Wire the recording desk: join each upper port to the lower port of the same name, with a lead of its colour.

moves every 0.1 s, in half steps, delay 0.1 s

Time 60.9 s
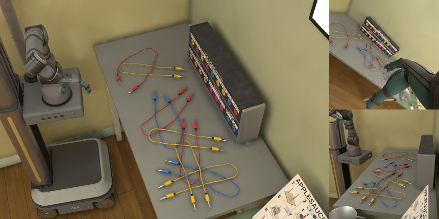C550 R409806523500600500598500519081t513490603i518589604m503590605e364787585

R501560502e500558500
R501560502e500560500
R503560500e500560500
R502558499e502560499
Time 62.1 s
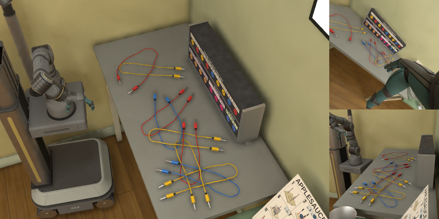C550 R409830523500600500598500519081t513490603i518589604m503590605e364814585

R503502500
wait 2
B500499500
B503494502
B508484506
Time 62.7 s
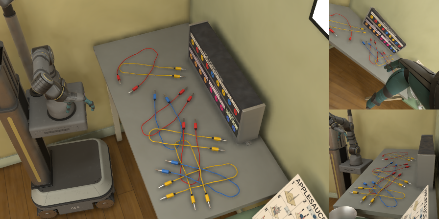C550 R409831523500600500598500519081t513490603i518589604m503590605e364814584

B514472510
B519460514
B523451517
B526444519
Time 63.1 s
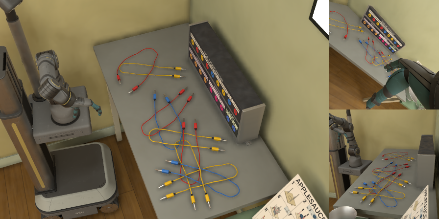C550 R419831515500600500598500521081t513490603i518589604m503590605e370814576

B529440521
B531437522
B532436523
B531437522
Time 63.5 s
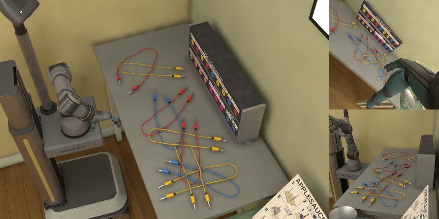C550 R439831498500600500596500527081t513490603i518589604m503590605e387814557

B528442521
B525448518
B521456516
B516465512
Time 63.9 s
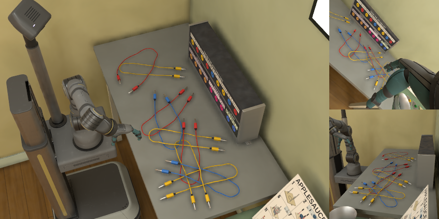C550 R459831483500600500595500532081t513490603i518589604m503590605e404814539

B511477508
B505489504
hold
hold
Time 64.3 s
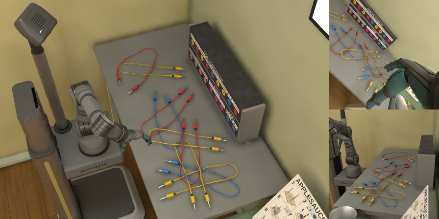C550 R467831478500600500594500534081t513490603i518589604m503590605e413814531

hold
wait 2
Rm500497500
Ri498500500m500480498
Ri496500500m501457483
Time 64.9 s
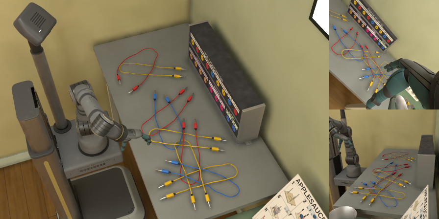C550 R467831478500600500594500534081t513490603i518589604m503589605e412814531

Ri495500500m502452463
Rm501469462
Rm501488476
Rm501497491
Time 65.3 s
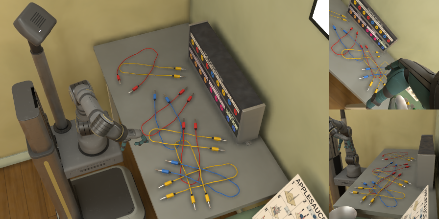C550 R467831478500600500594500534061t513490603i513588604m505539574e412814531

Rm500499495
Rt500501501i500498501
R505504512497494500500t500507501i500493501
R509508526496488498500t500511501i500488501
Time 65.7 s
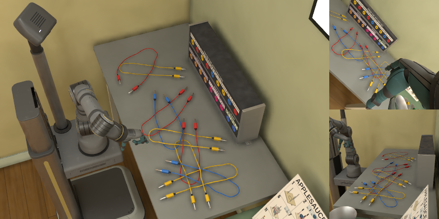C550 R467831478500600500594500534060t513490603i513587605m505537563e412814531

R521520558490472495500t500512501i500488500
R533530588485456492500i500490500
R547540618480440489500t500507499i500490499
R557548639480430486500t500504498i500489500
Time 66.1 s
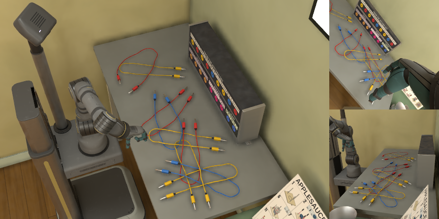C550 R469833484502600496590499544040t513502606i513573605m505537562e412814536

R560552649480426483500t500508499i500490500
R563554652480426480500t500510500i500495500
R561554651483426478500t500511500i500497500
R561552651485424476500t500507500i501491499
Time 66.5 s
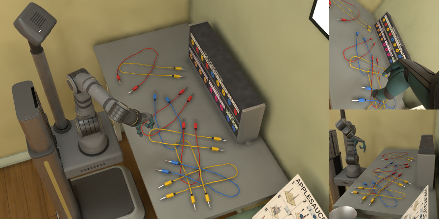C550 R478841505514598488567500574027t513510604i513562605m505537562e408814547

R560554649488424474500t500499500i500499500e485504532
R559554650489422472500t500502500e491504521
R556556650494422471500
R553556650495420470500
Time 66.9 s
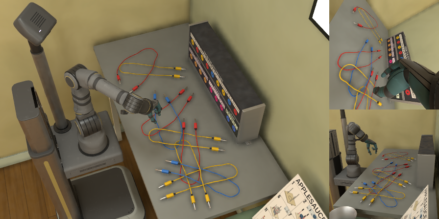C550 R488849528531594489533500594021t513515605i513559605m505537562e406814553

R550558650499420469500
R547558650502418469500
R546560648505418469500
R544560649509416468500
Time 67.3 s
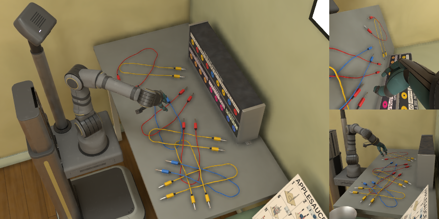C550 R496857551547588504491500600019t513517604i513561605m505537562e407814551

R543564648514416470500
R542566646516418473500
R537566632516424476500
R533564614517436480500
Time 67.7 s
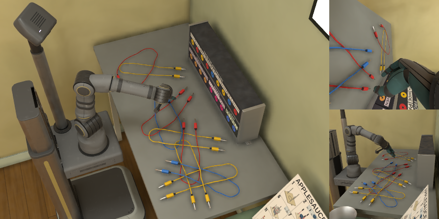C550 R503867574553579531450500586019t513517604i513561605m505537562e417814541

R525558587514450485500e599538449
R518550561512466490500
R512538535508480493500
R506528519505488496500
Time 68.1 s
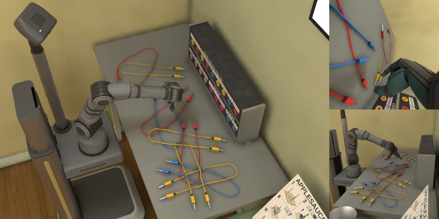C550 R507876591547571552426500567019t513517604i513561605m505537562e433819532

R504518507
R503512503
hold
hold
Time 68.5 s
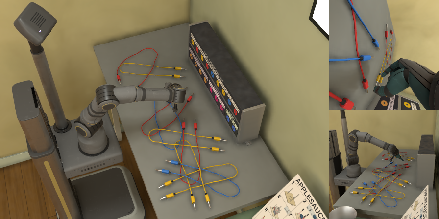C550 R508879593545569556422500563019t513517604i513561605m505537562e437821531

hold
hold
R508504506
R517512517t500505499i500495499m500500499
R528528529500502500500t500502500i500498500m501500500
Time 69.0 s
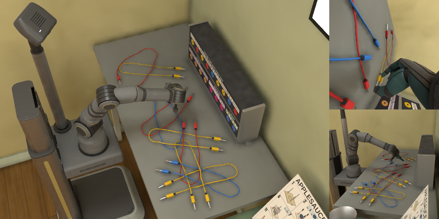C550 R509880594545569556422500563019t513517604i513560605m505537562e438822531

R534542537t500503500i500497500
R529552530t500508499i500493499m500500498
R517554520t500501500i500499500m499500500
R507546508t500505499i500495499m500500499
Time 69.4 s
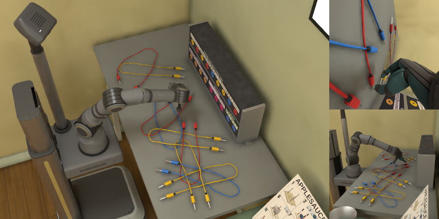C550 R513886599545570556423500564010t513523604i513555605m506537561e444825530

R501532502t500501501i500498501m500500502
R502518499t500502501m500500501
R502508499t500502501i500497501
Rt499504500i500495500
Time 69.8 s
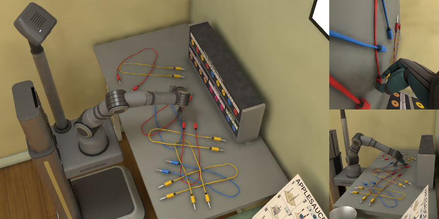C550 R514891599546569556423500564007t513525605i513553606m505537562e447828530

Rt499506500i500494500
Rt500504500i500498500
Rt501506498i501494498
Rt502510496i502488495m500500497
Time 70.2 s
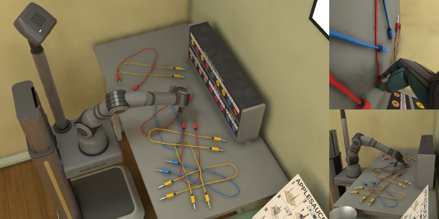C550 R514891599546569555423500564004t512527605i513551606m505537562e447828530

Rt502514495i503485494
hold
R500498500t501515495m500500497
R500490500
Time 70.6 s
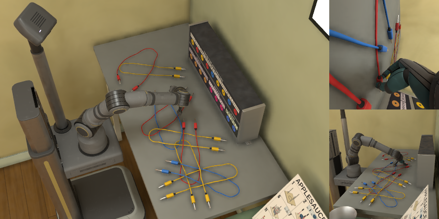C550 R514891599546569555423500564003t513528605i514549605m505537559e447828530

R500476500m500500497
R497444497500504500500
R495414494501508502500
R489398475503522503500t502514495m500500498
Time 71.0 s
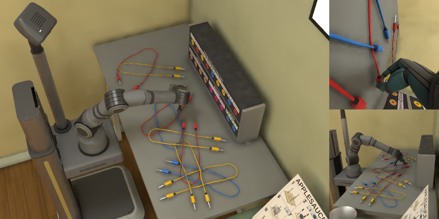C550 R513887599546570555423500564002t513528604i514549605m505537556e446827530

R487398451504538505500
R506422434507554505500
R534450426508564506500m500500498
R570484440508562506500
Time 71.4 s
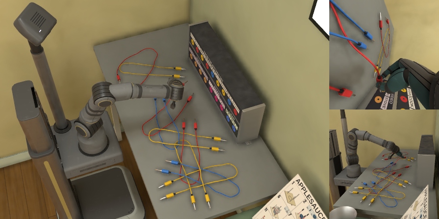C550 R513872592555569547437497578002t513528604i514549605m505537555e434819532

R591510458508554506500
R592526481505538503500
R581534496504526502500
R562532505
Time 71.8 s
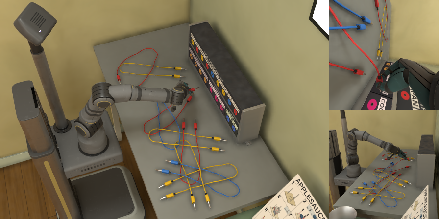C550 R525873585564570533461492592002t513528604i514549605m505537553e433819532

R546528508502510499500
R532522507t503514496m500501499
R524516506
R515510505
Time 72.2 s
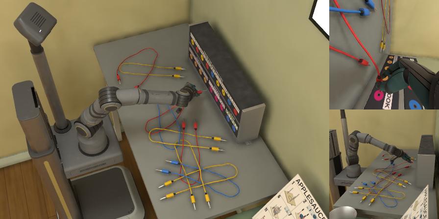C550 R533878586565569530466491594003t513528604i514549605m505537553e440823530

hold
R504502502
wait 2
R501500502
R505500503500502503500
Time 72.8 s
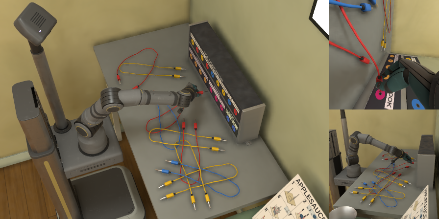C550 R534879586566569530466492594003t514528605i514549605m505538552e442824530

R510500505500504503500
R514500507
R514500507
R515500505
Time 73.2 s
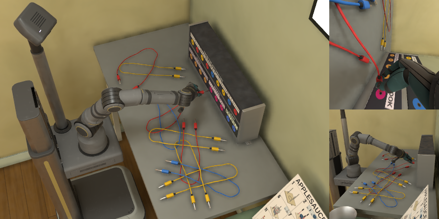C550 R535879587565570529468491594003t514528605i514549605m505538552e443825530

R515500505
R515500505
R515500505
R515500505
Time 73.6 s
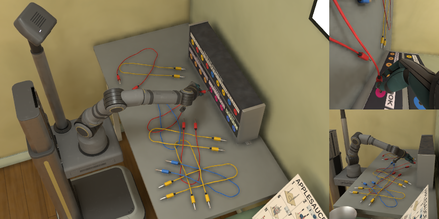C550 R538879588565570529468491594003t514528605i514549605m505538552e445826530

R515498505
hold
hold
hold
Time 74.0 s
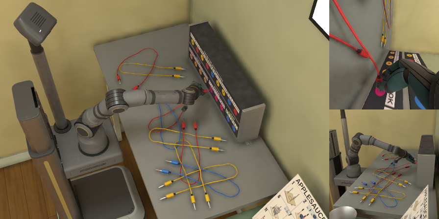C550 R540879589565570529468491594003t514528605i514549605m505538552e447827531

hold
R506500500t500519493i502482492m500500501
R513500502t502528487i504473486
R521500506t502529486i504472485
R529500512
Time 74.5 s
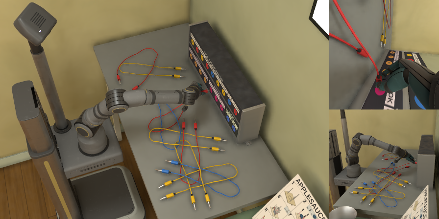C550 R540879589565570529468491594002t514528605i517549606m505538553e447828531

R535500512
R535502512
R535502512
R532504512
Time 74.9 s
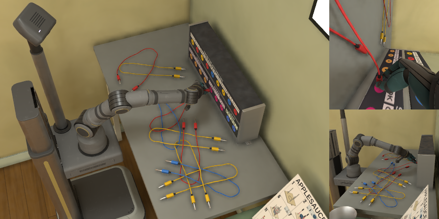C550 R543878590565570529468491594002t515529604i514548605m505538553e450830532

R526502509
hold
hold
hold
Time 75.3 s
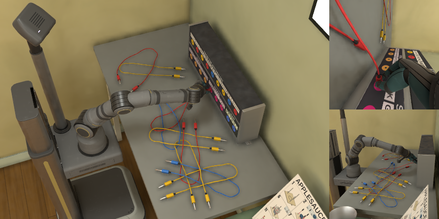C550 R545878591565570529467491594002t516528605i514548605m505538553e452832532

hold
R503504500
R492504497
R489504496
R492504497
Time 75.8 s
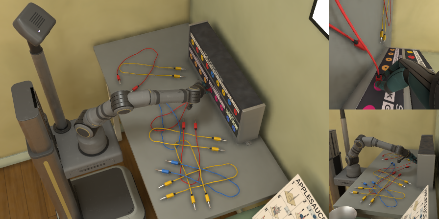C550 R545878591565570529468491594002t515528604i514548605m505538553e452831532

hold
R497502500498500501500
Rt505529486m500500499
hold
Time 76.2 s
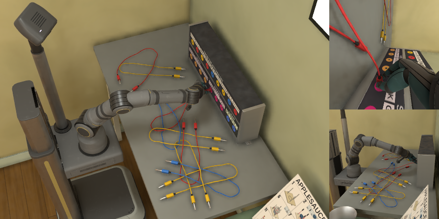C550 R544879590566570529468491594002t513528604i513548605m505538553e450830532

hold
R500500500500500500500
hold
hold
hold
R500500500
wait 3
Rt505528487i505474486
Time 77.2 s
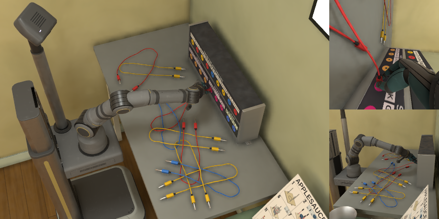C550 R544879590565570528468492594002t514528604i513548605m505538552e451830532

Rt502514495i502487495
Rt500499500i500500501
Ri500501500
Rt500499500i500501500
Rt500499500i500502499
Rt500497499i499503499
Rt500492499i500510499m500500502
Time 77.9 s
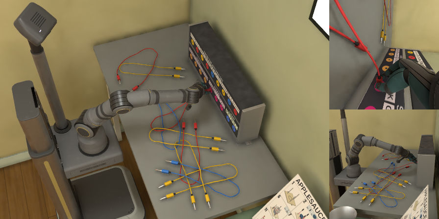C550 R544879590565570528468492594006t513526605i513551606m505538552e451830532

Rt500491500m500499506
Rt500494500i500507500m500499504
Rm500499506
R492494497m500500505
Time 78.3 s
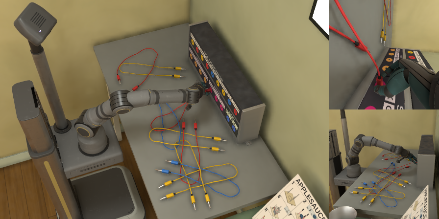C550 R544879590565570528468492594018t513518604i513560605m505537556e451830532

R479486491m500500505
R453468482500502500500t499500500
R424446473500506500500
R399426466497512500500
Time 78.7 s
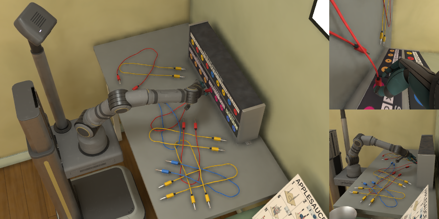C550 R542877589566570528468492595019t513517604i513561605m505537562e448828531

R381414460497518500500
R374412458496522501500
R375414460496524501500
R392426464497522500500
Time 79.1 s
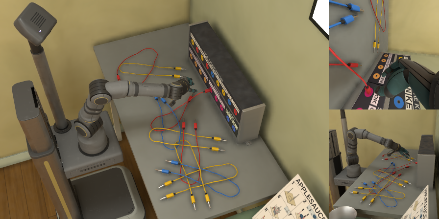C550 R526865584568570522476493597019t512517604i513561605m505537562e427816536

R417442471497518500500
R445460482
hold
hold
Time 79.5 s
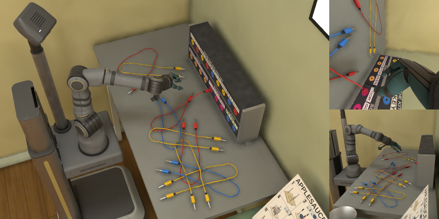C550 R511855579570570514486495599019t512517604i513561605m505537562e407814550

hold
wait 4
R503500497
hold
hold
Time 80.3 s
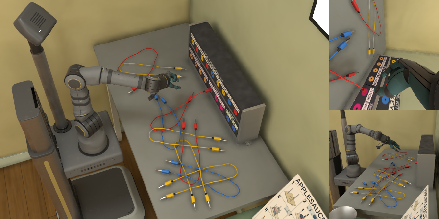C550 R509854578570570513486495599019t512517604i513561605m505537562e405814552

hold
hold
B500502500
B500511500
B501526500
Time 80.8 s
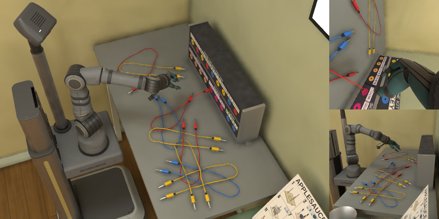C550 R510854578570570513486495599019t512517604i513561605m505537562e405814552

B501542500
B501550500
B501548500
B501536500
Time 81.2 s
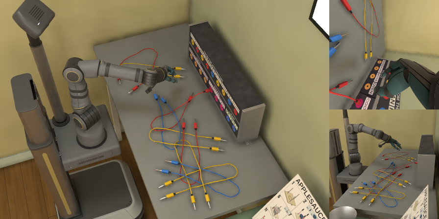C550 R505854591570570514486495599019t512517604i513561605m505537562e401814565

B501519500
hold
hold
hold
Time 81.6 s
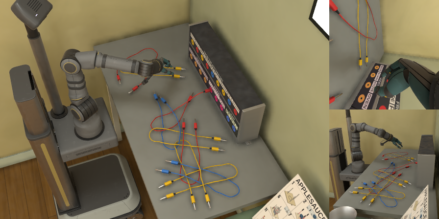C550 R502854601570570513487495599019t512517604i513561605m505537562e398814574

hold
hold
hold
R500506513500502500500
R501514528500506500500
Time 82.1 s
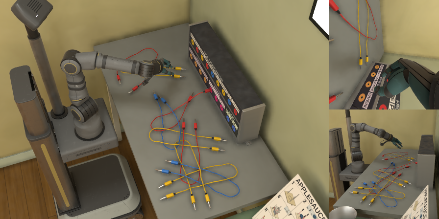C550 R502854600570570513486495599019t512517604i513561605m505537562e398814574

R500528564497512500500
R499542594497518500500
R500554622496524498500
R499560636496526498500e502502511
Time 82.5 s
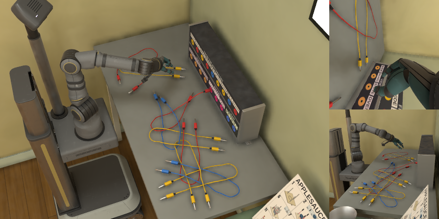C550 R502857607570570510491495599019t512517604i513561605m505537562e396814575

R497560635496526498500e517500507
R497554622496524498500e530500504
R497544600496520498500e535500501
R498534584499516498500e532502509
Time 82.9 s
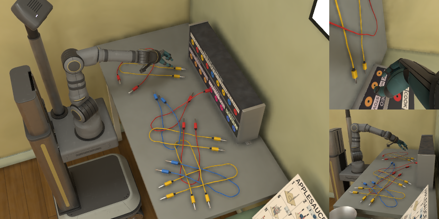C550 R502867627571570498505498600019t512517604i513561605m505537562e398814576

R499532569500512497500e525506526
R500538561500510497500e515510542
R501544550499508498500e512510545
R500544537e513510536
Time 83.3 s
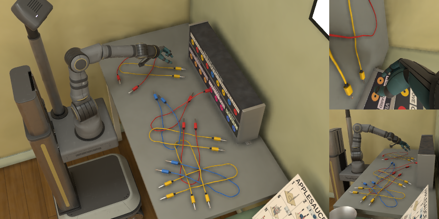C550 R502872638571569491513499599019t512517604i513561605m505537562e402815580

R500538521
R499528511
R500518503
R500510500
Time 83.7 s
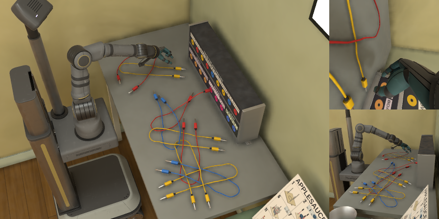C550 R502878643571569489515500599019t512517604i513561605m505537562e404816584

hold
hold
hold
hold
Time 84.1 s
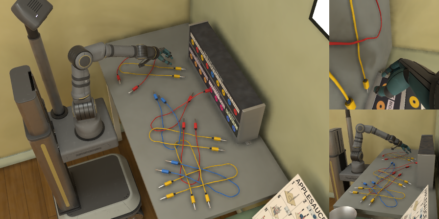C550 R502880643571569489515500599019t512517604i513561605m505537562e404816584

R511506498t500501500
R524514495501502502500t501505500i501496500m500500499
R540530492t500502500i500499500m500500501e531510521
R549544489t500502500i500498500m500500501e536516535
R543552492t500507499i500493499m500500499e531520542
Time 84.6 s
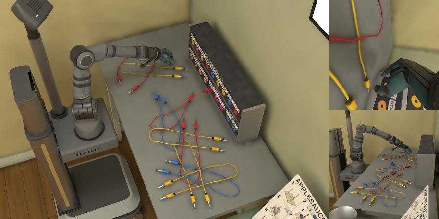C550 R504881643571570489516500599015t513520604i513559605m505537562e407817585

R530554495t500501500i500499500m499500500e521522545
R516544500t500505499i500495499m500500499e510518539
R507532499t500501501i500499501m500500501e501514531
Rt500502501i500498501
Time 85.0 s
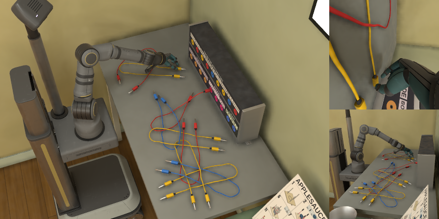C550 R509889642571570489516500599010t513523604i513556605m505536562e410820591

R502508499t500502501i500498501
Rt500504500i500495500
Rt500505500i500494500
Rt500505500i500494500
